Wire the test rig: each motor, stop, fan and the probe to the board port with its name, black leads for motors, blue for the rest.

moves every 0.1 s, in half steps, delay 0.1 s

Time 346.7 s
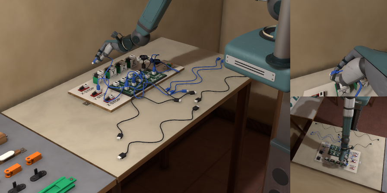C529 R449683664430570482472496596002t515534625i516557626m507545564e539577621

R543490423519474481500t501510497i502491497
R543496423521474482500t501511497i502489496m500500499
R541500422521474482500t501513496i502488495
R540502424520472484500t501514496i502487496m500500498
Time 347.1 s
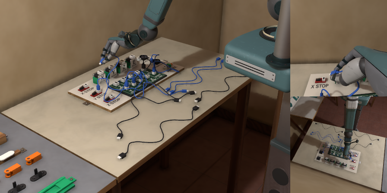C529 R459679650442580482456488589002t516534625i516556626m507545565e541565616

R538516429520472484500
R531536437520474484500
R518570458518478487500t501512497i502488496
R506592476516482491500t500509498i501491497
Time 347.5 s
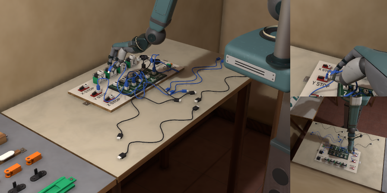C529 R467682637455588485438482576001t516534625i517556626m507545563e541561611

R501590489511488492500t500508498i500492497m500500501
R498570495507492495500m500500502
R499540497t500510497i501491497
R500514500502498501500t500508498i501492498
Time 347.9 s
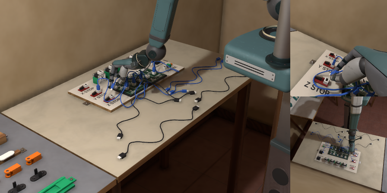C529 R468700634462592489430479568002t515534625i516557626m507545563e535575612

Rm500500501
hold
Rt501509498m500499501
hold
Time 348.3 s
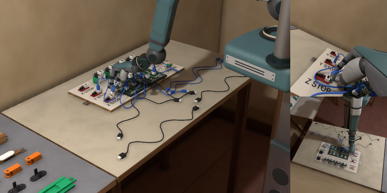C529 R468701633462592489429478567002t515534625i516557626m507545565e535576612

R500502500i502491497
R497508496t501510497i502490497
R496512498
R498512504
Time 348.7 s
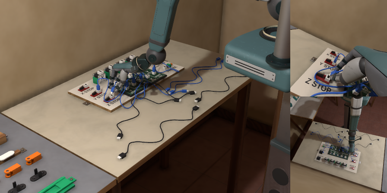C529 R468702633462592489429479567001t515534625i516556626m507544565e535577612

R504510505
R511508497
Rt501511497i501489496m500501499
R497504501t501512497i502487496m500501498
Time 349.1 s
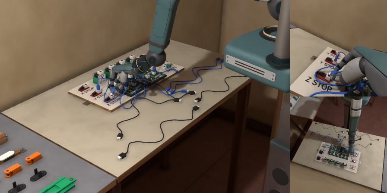C529 R468704633462592489429478568001t515534625i516557627m507544566e534579612

Rt501514496i502486495
R502502496t501515495i502485495m500500498
R501504494t502517494i502484494
R493504501t502518494
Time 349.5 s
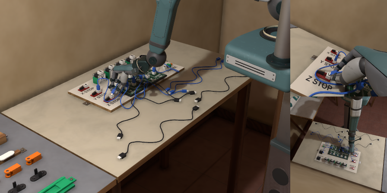C529 R468704633462592489429478568001t515534625i516556626m507545564e534579612

R493504501i503483493
R501504494
R502506492500498500500
R498506495
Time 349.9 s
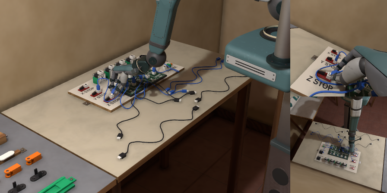C529 R468704633462592489429478567001t514535625i516557626m507545563e534579612

R494504499498500495500
R490504497495500488500
R488504496493498483500
R488504493492498482500
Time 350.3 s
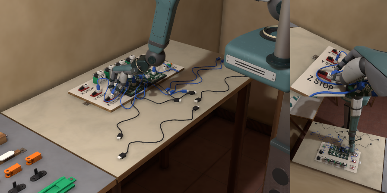C529 R468704633465593488428482567000t514535625i516557626m507545563e534578612

R488504493490498481500
R487504491490500481500
R487506491489504487500
R492510489487512500500
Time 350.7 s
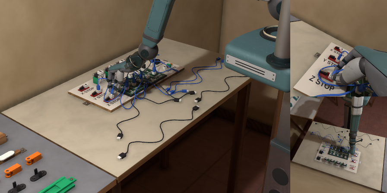C529 R466704632477596482427495568000t513535625i516557626m507545563e535575611

R494510490
R497510494501496498500
R496510498506490494500
R499512502502498496500
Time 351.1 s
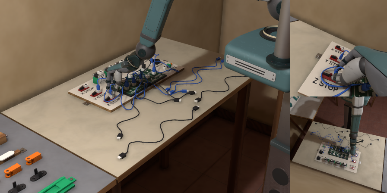C529 R465704631477595478429499571000t513535625i516557626m507545563e534576610

R499512502497504501500
hold
hold
R502512501t503521493i504479492
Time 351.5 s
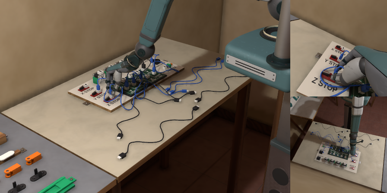C529 R465704631477595479429499570000t514535625i516556626m507545563e534576610

R504512502501498498500t505533485i507467483m500500501
R502514501504496497500t507543476i510458473
R502516501503494495500
R503518499498502499500
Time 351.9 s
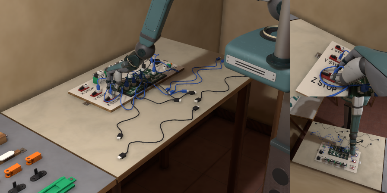C529 R465705631478595480428498570000t515535625i516556626m507545563e534576610

R503520499494508503500m500500499
R503522499497502501500
R503524499505492496500
R501526498503494495500
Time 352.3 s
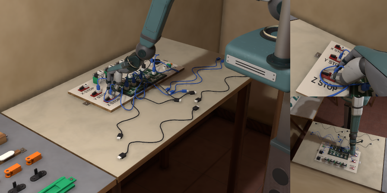C529 R466705631477595479429498571000t515536624i516556626m507545563e534577611

R501524498498502499500
R503522499
hold
hold
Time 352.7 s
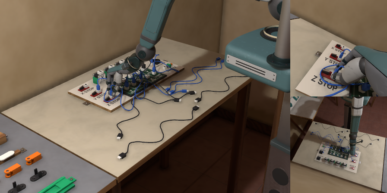C529 R466706631477595479429498570000t515536624i516556626m507545563e534578611

R500510500502496496500t506539479i509461476m500500501
R497502501504494493500t503522490i504478489m500499505
R497496501503494495500t501501498i500500498m499499510
R499488502t501494500i499509499m499500507
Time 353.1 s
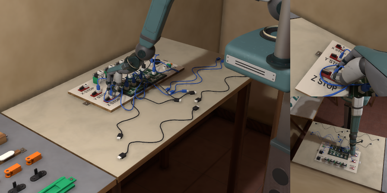C529 R466706631479596480427498568000t515535625i516556626m507544564e534577611

R497474501t500494500i498509499m499500508
R499456502t500494500i498509500m500500505
R504442500t500497500i499504500m500500503
R511426501500502500500t500499500i500500501
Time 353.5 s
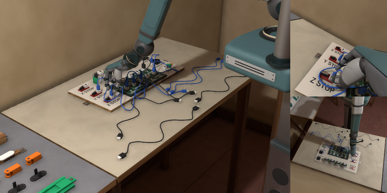C529 R465701632480596481426499568009t515529624i515564625m506544574e535573610

R523412503496506503500t500501500
R542408506495510504500
R571430511494518508500
R597460518492524511500
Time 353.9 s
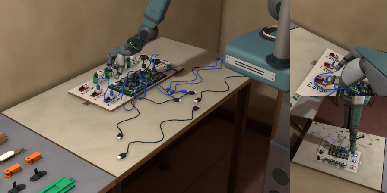C529 R470684632478595480429498571010t515529624i515565626m506544575e542558609

R614486520492528514500
R618498520492530514500
R618502520491532513500
R617506519491532513500
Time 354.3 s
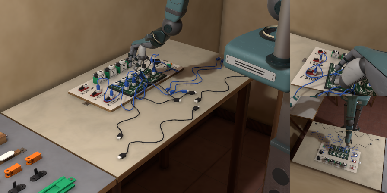C529 R491679636465592481444496583010t515529624i515564626m506544575e550549612

R617514519492534516500
R614526520493534517500
R610542520494534515500
R606556518495532513500
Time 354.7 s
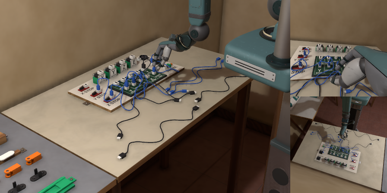C529 R514681640451586485465496594010t515529624i515564626m506544575e554550620

R602564516495532513500
R598568516495534513500
R595572517497534514500
R592570515497534514500
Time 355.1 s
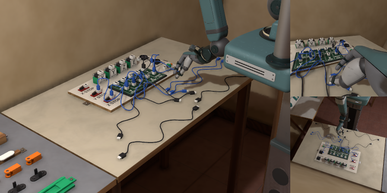C529 R534693643440580495488498599010t515529624i515564626m506544575e554568635

R579562513498530512500
R561548510500524509500
R536528505
hold
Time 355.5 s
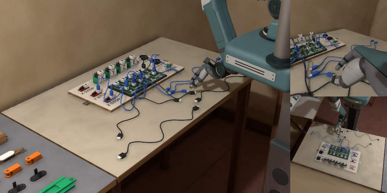C529 R549705646433574506509499600010t515529624i515564626m506544575e560590647

R504502502500502500500
hold
hold
hold
